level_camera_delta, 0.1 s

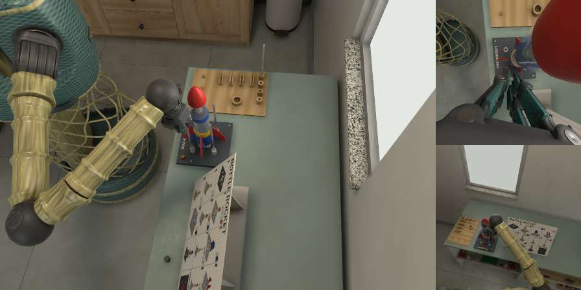R -173 1023 618, 9 98 18, 89 0 -45, 7. Base. Camera 1236, -5 88 47, 100 6 0

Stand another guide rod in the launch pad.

R500506500500500500493 B500500500
